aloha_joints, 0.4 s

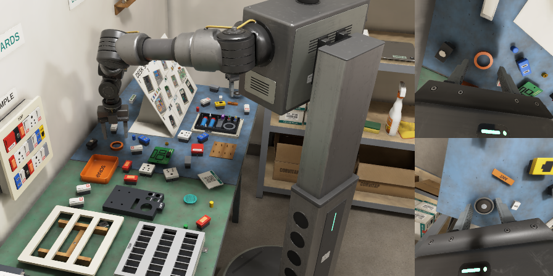R joints 73 25 -109 66 -60 -4 147, 567 -273 30, 0 0 -100, 25 97 0, 52. L joints 82 29 -127 65 -50 10 98, 588 354 56, 0 0 -100, -56 -83 0, 66. Torso joints 882. Base. Camera -729 1071 1045, 61 -55 -56, -66 -75 2
[1.440, 0.500, -2.223, 1.128, -0.864, 0.174, 1.706, 0.60, 1.277, 0.444, -1.908, 1.159, -1.042, -0.064, 2.566, 0.47, 0.882, 0.000, 0.000, 0.000]

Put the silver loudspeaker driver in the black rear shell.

[1.440, 0.500, -2.223, 1.128, -0.864, 0.174, 1.706, 0.60, 1.276, 0.443, -1.908, 1.157, -1.040, -0.064, 2.565, 0.10, 0.882, 0.000, 0.000, 0.000]
